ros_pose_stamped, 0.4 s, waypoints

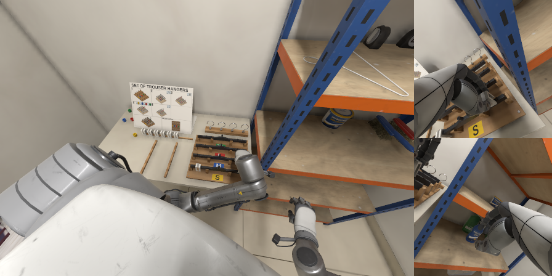R 447 -188 922, 49 5 -87, 87 7 49, 26, tips 15 30 134, 25 71 135, 6 72 136, -11 72 131. L 482 76 965, 0 0 -100, -90 -43 0, 18, tips 16 -33 134, 26 -66 135, 7 -67 135, -11 -46 63. Base. Head 33 51. Camera 118 40 1593, 53 34 -78, 55 -84 0
right_pose: {position: {x: 0.4470, y: -0.1876, z: 0.9218}, orientation: {x: 0.655, y: 0.711, z: 0.190, w: 0.170}}
right_gripper: {position: 0.0256}
right_thumb: {thumb_x: 0.0151, thumb_y: 0.0296, thumb_z: 0.1341}
right_index: {index_x: 0.0251, index_y: 0.0712, index_z: 0.1353}
right_middle: {middle_x: 0.0065, middle_y: 0.0716, middle_z: 0.1355}
right_ring: {ring_x: -0.0111, ring_y: 0.0721, ring_z: 0.1312}
left_pose: {position: {x: 0.4825, y: 0.0760, z: 0.9650}, orientation: {x: -0.847, y: 0.532, z: -0.001, w: 0.001}}
left_gripper: {position: 0.0175}
left_thumb: {thumb_x: 0.0157, thumb_y: -0.0330, thumb_z: 0.1341}
left_index: {index_x: 0.0258, index_y: -0.0664, index_z: 0.1353}
left_middle: {middle_x: 0.0073, middle_y: -0.0669, middle_z: 0.1352}
left_ring: {ring_x: -0.0108, ring_y: -0.0460, ring_z: 0.0627}
base: {forward: 0.0000, left: 0.0000, turn_left: 0.000}
head: {pan: 0.577, tilt: 0.888}

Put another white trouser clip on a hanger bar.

right_gripper: {position: 0.0257}
right_thumb: {thumb_x: 0.0153, thumb_y: 0.0301, thumb_z: 0.1342}
left_pose: {position: {x: 0.4848, y: 0.0762, z: 0.9427}, orientation: {x: -0.850, y: 0.528, z: 0.000, w: 0.002}}
left_gripper: {position: 0.0039}
left_thumb: {thumb_x: 0.0145, thumb_y: -0.0351, thumb_z: 0.1333}
left_index: {index_x: 0.0248, index_y: -0.0634, index_z: 0.1343}
left_middle: {middle_x: 0.0071, middle_y: -0.0649, middle_z: 0.1342}
left_ring: {ring_x: -0.0108, ring_y: -0.0452, ring_z: 0.0629}
